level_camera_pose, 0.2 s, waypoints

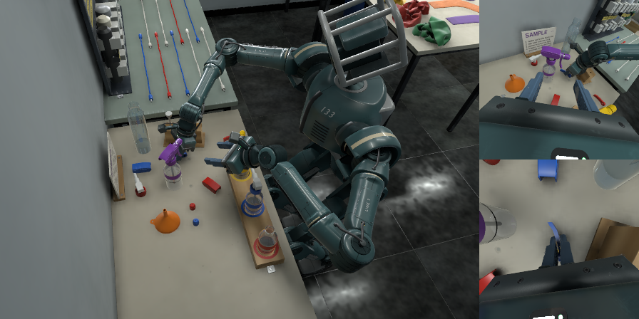R -187 1068 874, -27 95 -14, -49 -1 87, 6. L -36 834 698, -75 49 45, 49 -4 87, 60. Base. Camera 1087, 3 78 63, 100 -4 0
R453767469473595486451499587006 L491708425425549545549496587060 B500500500

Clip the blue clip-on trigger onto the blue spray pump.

R453762468473595485451499587000 L494709423429557541537481591040
